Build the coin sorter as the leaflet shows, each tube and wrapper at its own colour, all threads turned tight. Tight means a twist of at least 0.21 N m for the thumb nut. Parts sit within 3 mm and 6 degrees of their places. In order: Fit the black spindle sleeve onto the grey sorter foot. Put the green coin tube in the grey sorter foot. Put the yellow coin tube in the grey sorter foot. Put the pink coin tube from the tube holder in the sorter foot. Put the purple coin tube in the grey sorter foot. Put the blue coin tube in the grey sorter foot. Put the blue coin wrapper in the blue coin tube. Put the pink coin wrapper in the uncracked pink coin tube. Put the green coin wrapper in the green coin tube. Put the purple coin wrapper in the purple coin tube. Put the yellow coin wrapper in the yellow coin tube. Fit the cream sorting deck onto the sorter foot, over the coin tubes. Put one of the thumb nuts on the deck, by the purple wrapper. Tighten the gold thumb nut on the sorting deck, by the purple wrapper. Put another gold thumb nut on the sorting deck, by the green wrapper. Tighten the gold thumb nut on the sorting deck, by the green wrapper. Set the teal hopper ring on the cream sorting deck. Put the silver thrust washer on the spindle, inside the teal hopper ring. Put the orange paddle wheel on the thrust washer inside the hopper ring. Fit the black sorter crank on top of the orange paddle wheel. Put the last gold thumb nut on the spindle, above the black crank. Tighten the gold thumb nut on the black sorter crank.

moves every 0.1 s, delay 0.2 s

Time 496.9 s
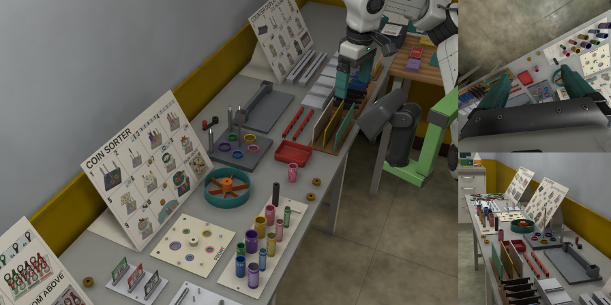C539 R573670528500600500432500427094e640644564

hold
B502498502
B507493508
B514488515
B521482521
B527477527
B531473532
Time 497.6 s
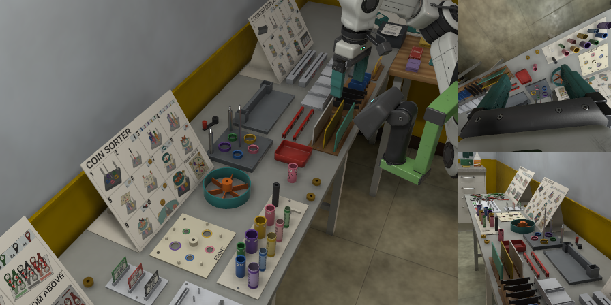C539 R569670529500600500434500425094e636644567

B534470536
B537469538
B537469537
B536470536
B533472534
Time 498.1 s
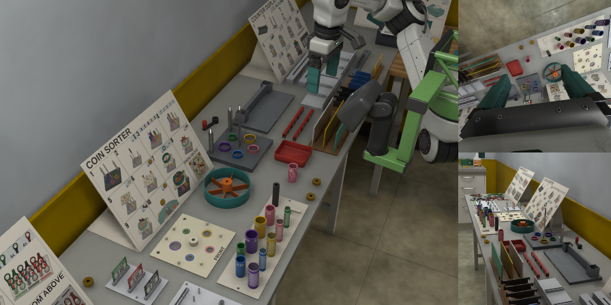C539 R553670535500600500445500417094e616644581

B529475530
B523479524
B517485517
B510491510
hold
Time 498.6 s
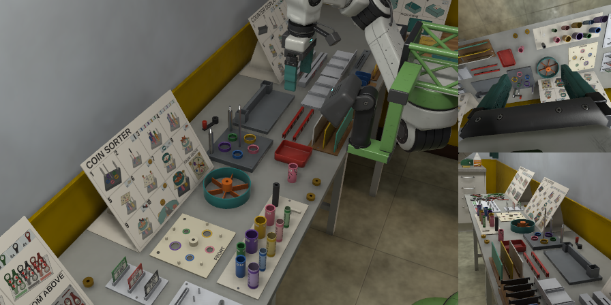C539 R539670538500600500455500411094e595644591

hold
hold
hold
hold
R499506499499503498495
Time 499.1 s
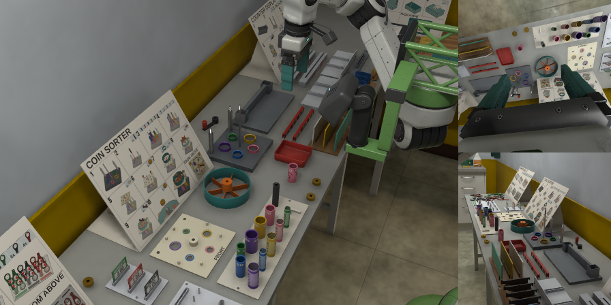C539 R538670539500600500456500410094e591644593

R498513497497507495485
R498521496496511493500
R497525495495513491476
R496527494494514491500
R496527494493515491484
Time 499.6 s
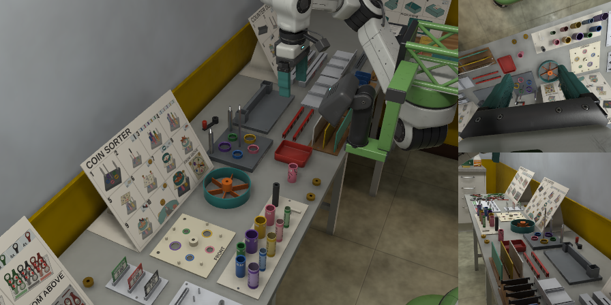C539 R537677537508600495445500416079e590646593

R496528494492515492500
R495529494492514492489e498518508
R495532494492514493500
R495536494492514494491
R495541494491513494500
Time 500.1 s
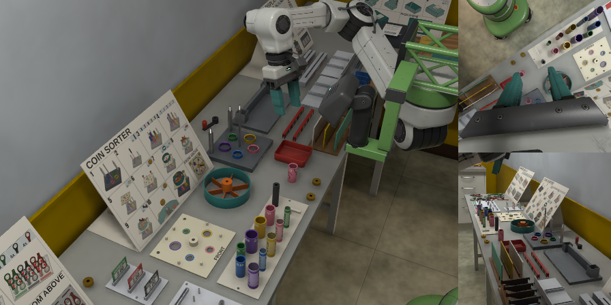C539 R535692534520595478425500434049e586655596

R496544494492512495495
R496546496494510496500e502530509
R497546497495508497500
R497546497496506498500
R498546498497505499496
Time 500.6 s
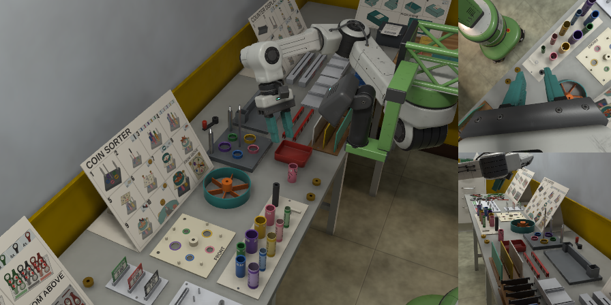C539 R532716531523589460412501452036e586672602

R499546499498503500500
R500544500499502500500
R500534499
R500523500e500511501
R500511500e500503500
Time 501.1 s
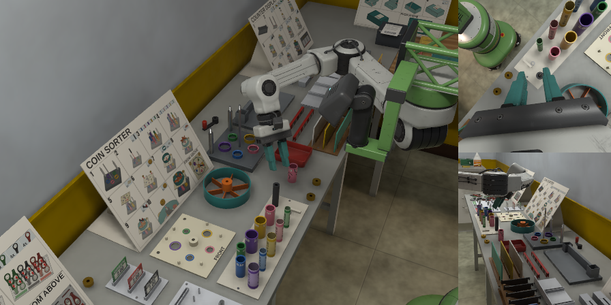C539 R532740530521587455409501458032e587688604

R500503500e500500500
Re500499500
hold
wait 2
R498507497
R496514495499500500500
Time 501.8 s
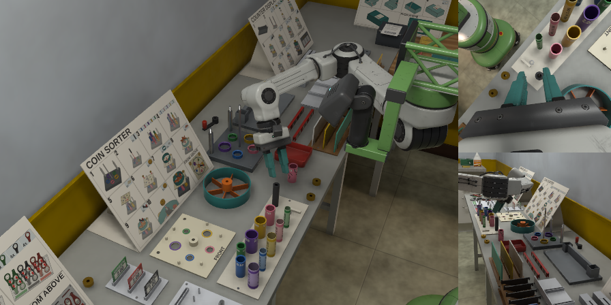C539 R531744530521587455409500458032e587691604

R497521496
R499524498
R500522499
R500518500
R500510501
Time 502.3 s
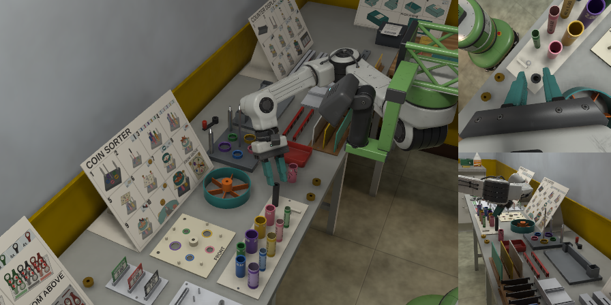C539 R530753529521586454409500458032e585696604

R500503500
hold
R500499500500500500480
hold
R500500500
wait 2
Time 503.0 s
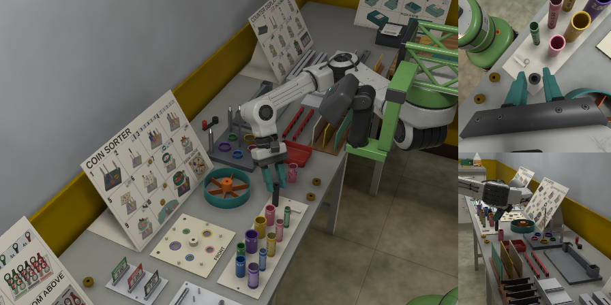C539 R530758529521586454409500458032e585699603

hold
hold
hold
hold
R500500500500500500490
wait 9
R501491500
R500480501
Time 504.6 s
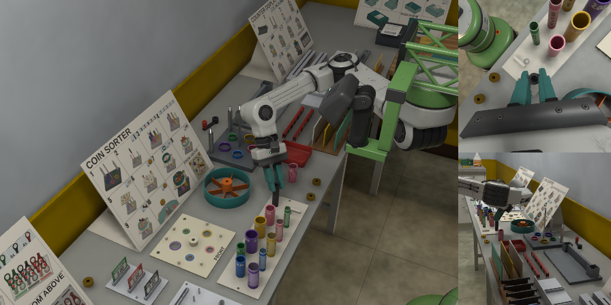C539 R530758529521586454409500458019e585699603

R497469506500501500500
R493463513500503500500
R489464525500505500500
R485468534500506500500
R481471539500507500500
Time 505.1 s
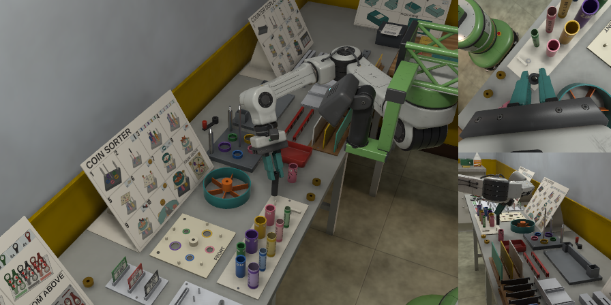C539 R529746532520587454408500460019e586693604

R480472541500508500500e506483501
R480473543500508500500e504482500
R480474543500508500500
R479475542500508500500
R479475542500508500500
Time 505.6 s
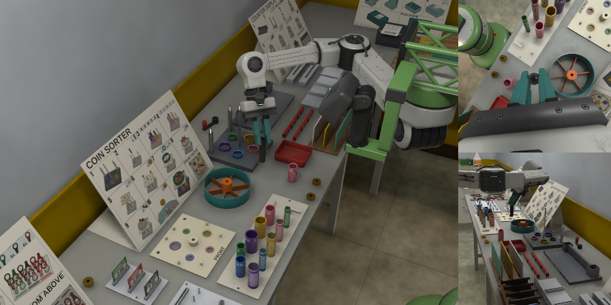C539 R519730553514586451404500473019e590684605

R480475542501508500500
R480475542501508500500
R481476540501508500500
R482479537500507500500
R486484529500505500500
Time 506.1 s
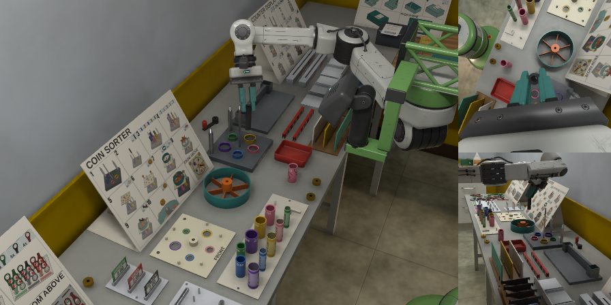C539 R508716576507586450401500487019e586677603

R490489520501504500500
R495494509
hold
hold
hold
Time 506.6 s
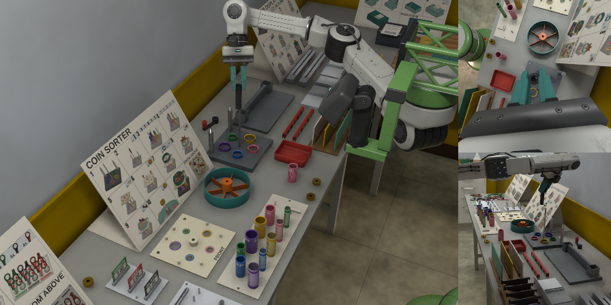C539 R502708589502586450400500496019e580674600

hold
R502500509
R503501517
R503504519
R502505516
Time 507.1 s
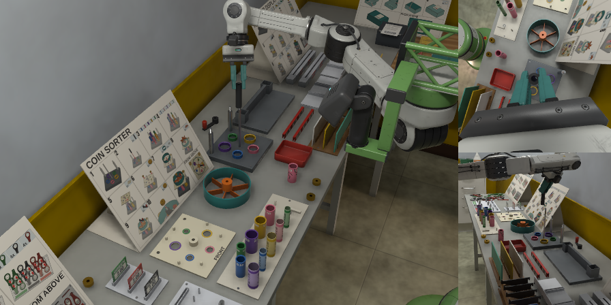C539 R502709592502586450400500496019e580674600

R502504510
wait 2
R500499500
hold
R500501500
R500503500
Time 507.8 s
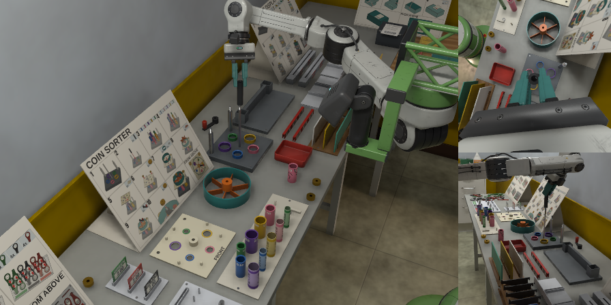C539 R503710597502586450400500496019e579675599

R500505500
R500505500
R500505500
R500504500
R500505499
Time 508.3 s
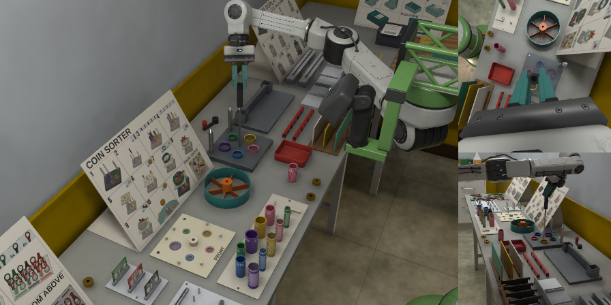C539 R503713598502586450400500496019e579676600

R500505499
R501505500
R501505500
R500505500
R500504500
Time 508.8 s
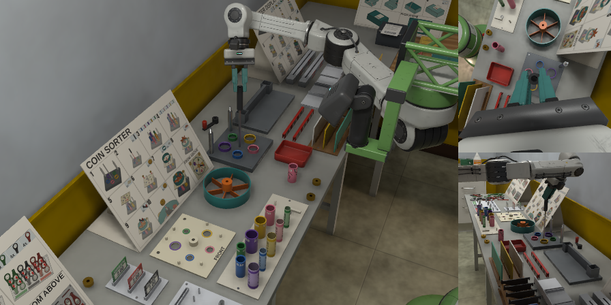C539 R503715597502586450400500496019e579678600

R500502500
hold
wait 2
R500508500
R500517500
R500527500
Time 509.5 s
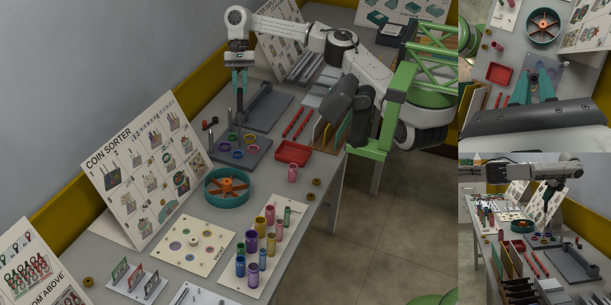C539 R503717597502586450400500496019e579679600

R500534500e505514503
R501538500
R501538500
R500538500
R500537500
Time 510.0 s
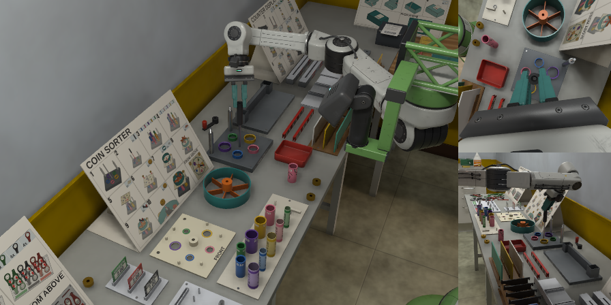C539 R503730597502586450400501496019e580686602

R500532500
R500527500
R500520500
R500513500
R500507500
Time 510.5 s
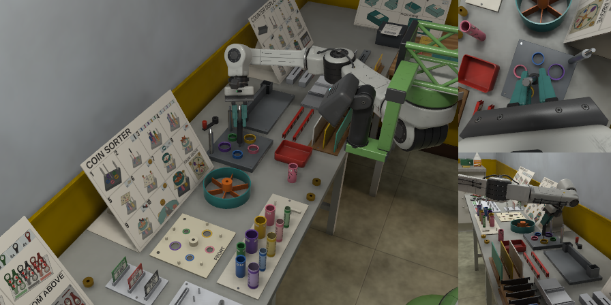C539 R503751597502586450400500496019e580696602

hold
hold
R501500500500500501511
hold
hold
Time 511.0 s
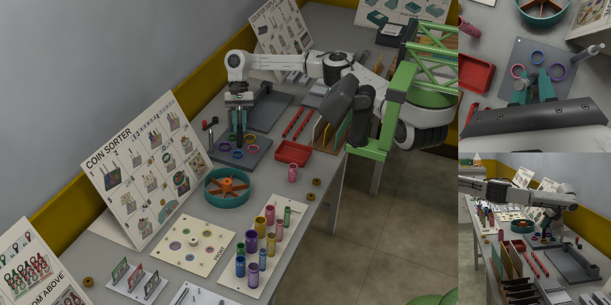C539 R503754597502586450400500496019e580698602

hold
hold
hold
R500494500
R500485500
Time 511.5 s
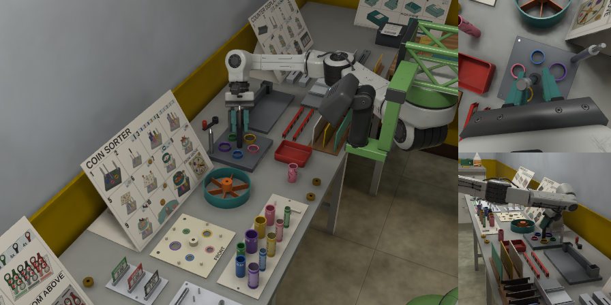C539 R503754597501586450400500496030e581698602

R500473499500500499500
R500461497
R499454492501500500500
R500454486502500500500
R501468475503501500500
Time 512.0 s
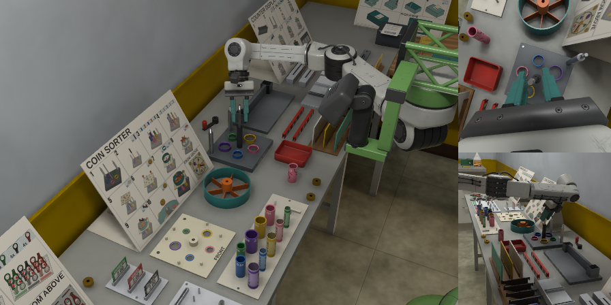C539 R503741597502587450400500496030e581692602

R500489460505501500500
R500504451506501500500e508491502
R500509447506501501500e505492501
R501510448506502501503
R500511448506502500500
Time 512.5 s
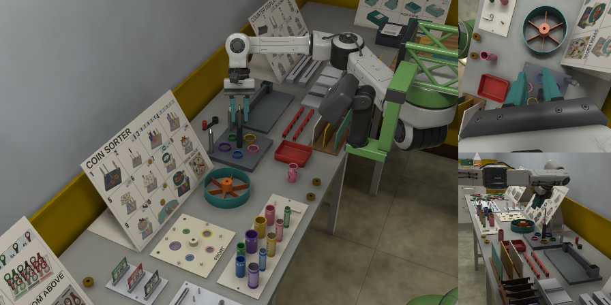C539 R503732578501591458400500498030e585683603

R500511447506501500500
R500511447506501500500
R500510448506502500500
R500510448506502500500
R501510448506501500500
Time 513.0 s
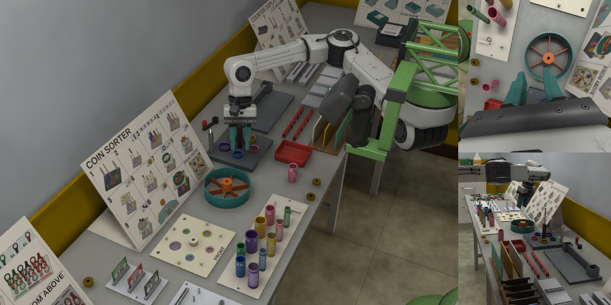C539 R503738549500595469400500501033e580679601

R501510448506501500500
R500509447506501500500
R500509447506502500503e464486470
R500510448507502500500
R500510448507501500500
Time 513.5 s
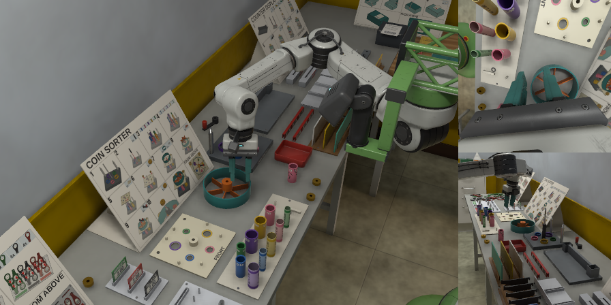C539 R503744521500598481400500503033e564674591

R500510448506501500500
R501509448506501500500
R500509448506501500500
R500509449506501500500
R501508456505501500500
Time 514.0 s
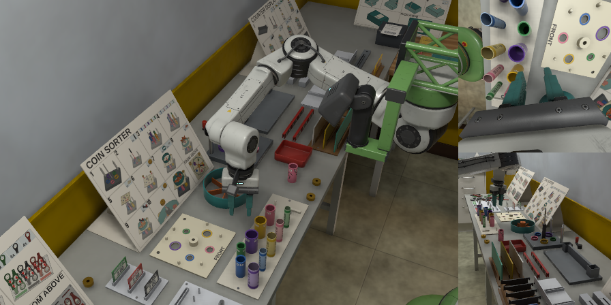C539 R503749493500600493400500506036e544669569

R501505468504501500500
R500503482502501500500
R500501493
hold
hold
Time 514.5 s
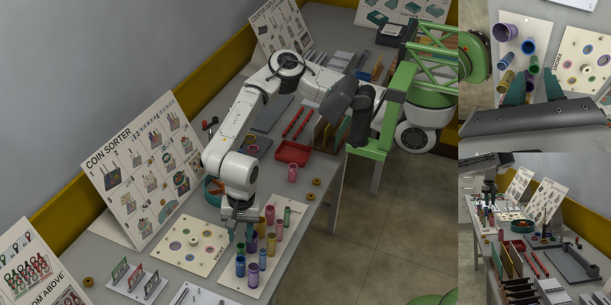C539 R503753475500600500400500508036e532670549

R501505500
R501511500
R501518500
R500521500
R500519500
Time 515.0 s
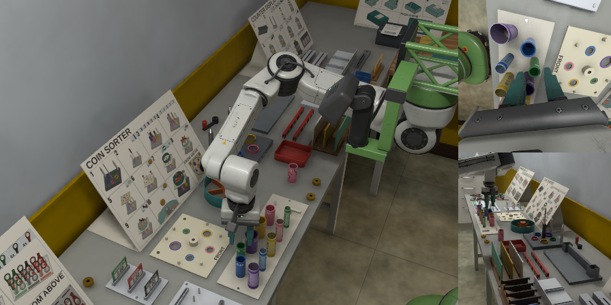C539 R503756475500600500400500508036e532671548

R501514500
R501507500
R500502500
hold
R500500500500500500481
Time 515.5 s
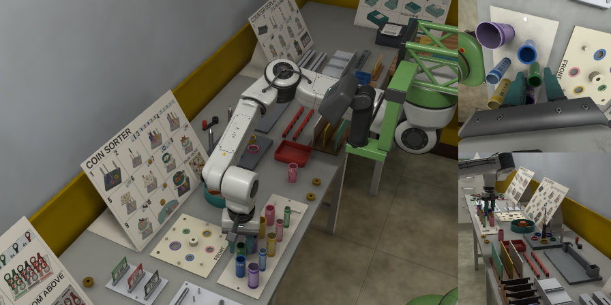C539 R503764475500600500400500508036e531676548

hold
hold
hold
hold
hold
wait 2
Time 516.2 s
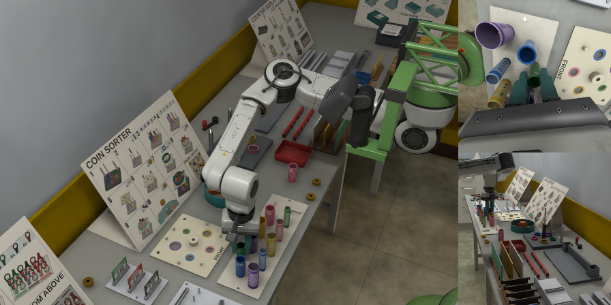C539 R503764475500600500400500508024e531676548

R500490500500500500490
R500479500
R500466500
R500458503
R500458515
R499464530
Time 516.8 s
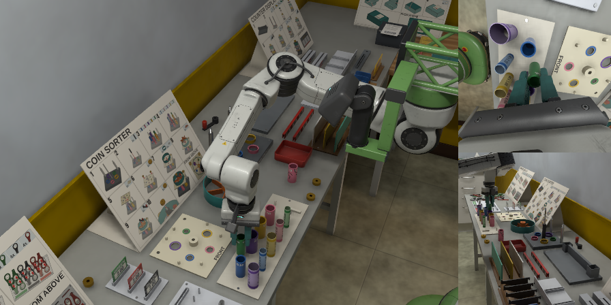C539 R503753476500600500400500508024e532671549

R498473541
R498480547e523494537
R498484551e524502540
R498485553e526502538
R497485554
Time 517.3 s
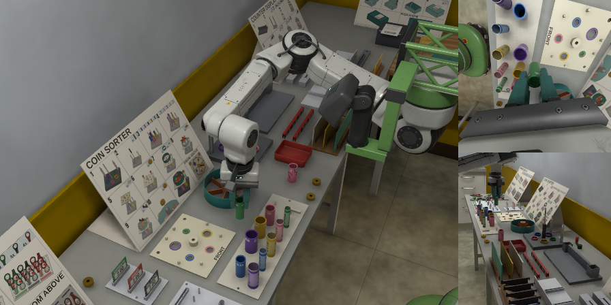C539 R502737495500600500400500508024e542662563

R497486554
R497486553
R498486553
R498485553
R497485553
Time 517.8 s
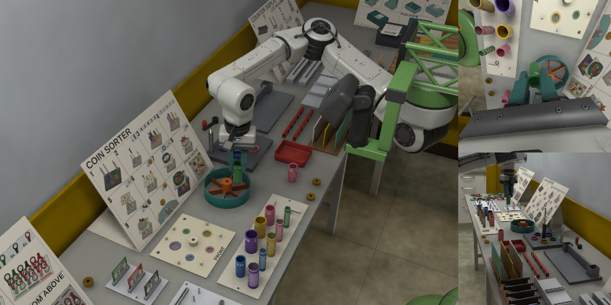C539 R501730524500600500400500508024e557662581

R497486553
R498486553
R498486552
R497485552
R497485553
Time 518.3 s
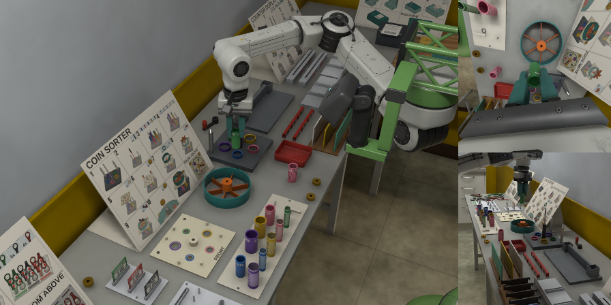C539 R500722552500600500400500508024e571661591

R498486554
R498486553
R498486552
R497487552
R497492552
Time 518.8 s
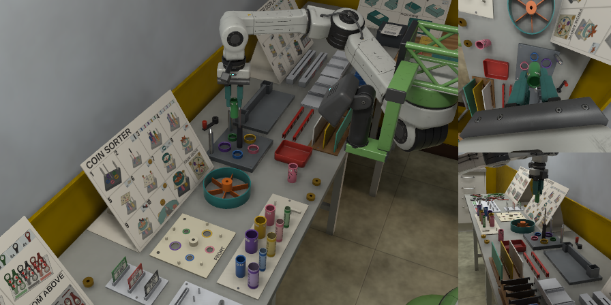C539 R498714581500600499400500508024e579661596

R498508545
R498525537
R498538527
R499544517
R500548511
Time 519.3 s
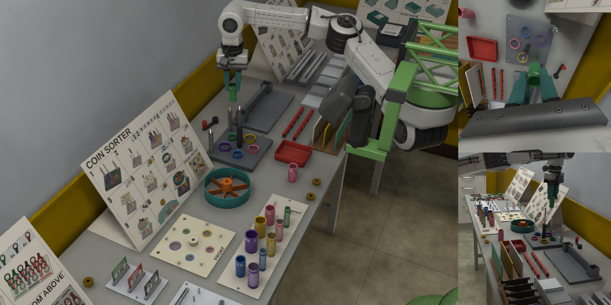C539 R497718605500600499400500508024e579665597

R500548507
R500549504
R500546502
R500537501
R500525500
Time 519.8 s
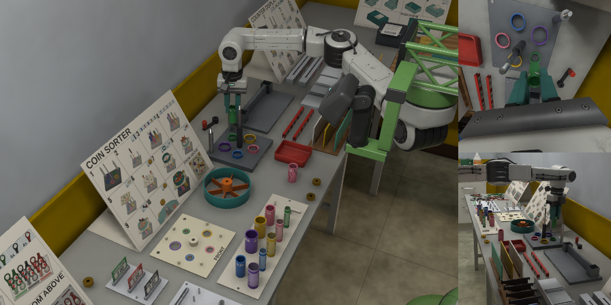C539 R497745610500600500400500508024e579679600

R500513500
hold
hold
hold
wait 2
R500498500
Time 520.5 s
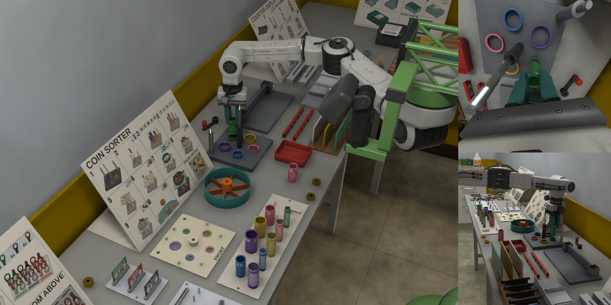C539 R497754610500600500400500508024e578685601

hold
hold
hold
R500504500
R500508500500500501500
R500510500
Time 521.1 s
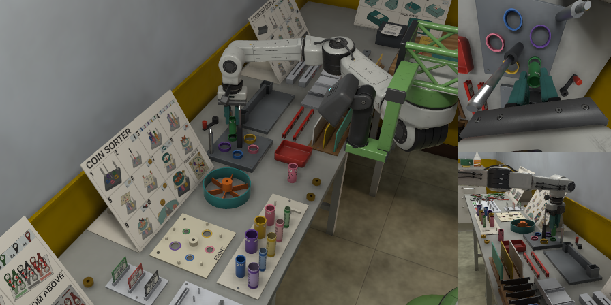C539 R497754610500600500400500508024e578685601

R500510500
R500511500
R500510500
hold
R500501499
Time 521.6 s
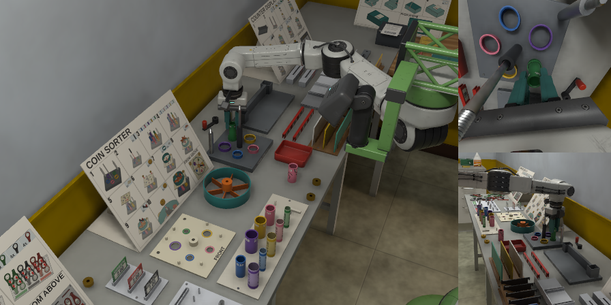C539 R497759610499600500400499508024e578688601

hold
hold
R500500500500500500511
hold
hold
hold
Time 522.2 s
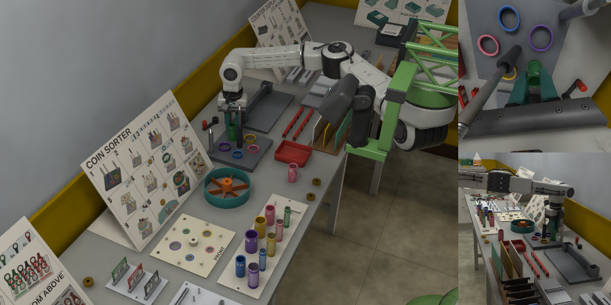C539 R497760610499600500400499508024e578689601

R500498500
R500489500
R500479500
R501465500
R501455499
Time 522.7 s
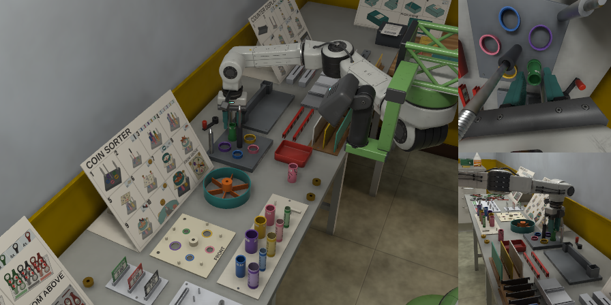C539 R497757610499600500400499508035e578688601

R500449499
R500450497
R502453490500503500500
R504458480500506500503
R506474466500509500500e507477497
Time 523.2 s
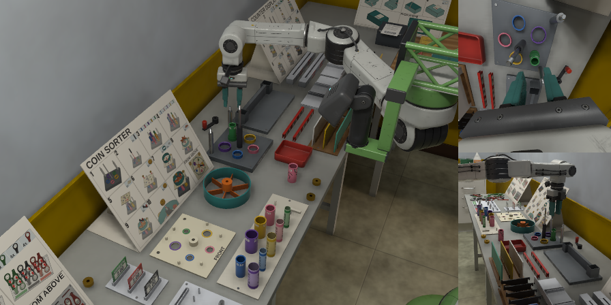C539 R497733609499600500400499508035e579676600

R508491454500512500500
R510505449500514499500
R510513447499515499500
R510516447499514500500
R510516447500514500500
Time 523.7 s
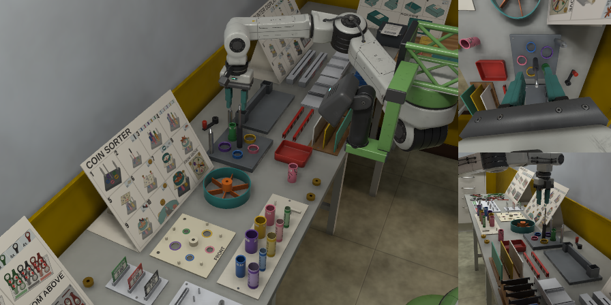C539 R500725590499600501403499526038e583665599

R510516447500514500500
R510516446499515500503
R510516447499515500500
R509515447500514500504
R510515447500514500500
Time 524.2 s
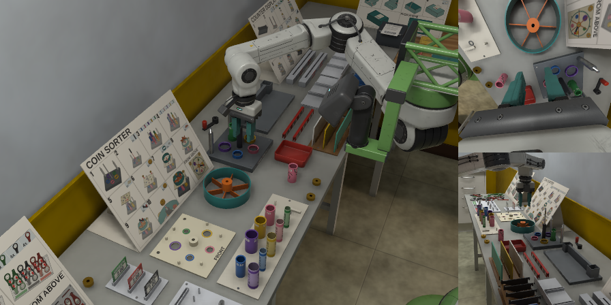C539 R506735559500600501415499553038e579664597

R510515447499515500503
R510515447499515500500
R510515447500514500500
R510516448500514500500
R509515448499515500500
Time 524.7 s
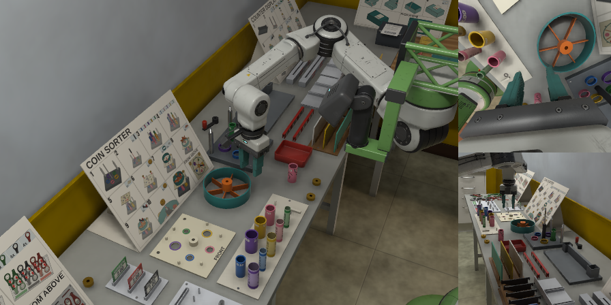C539 R511743530500600501433499574043e567663590

R509515449499514500500
R509513453500513500503
R507511464500510500500
R505507475499507500500
R502503488
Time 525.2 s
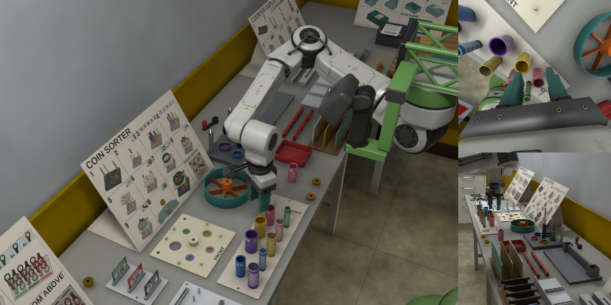C539 R516751503500600501453499588043e550665575

hold
R500500500500500500500
hold
hold
hold
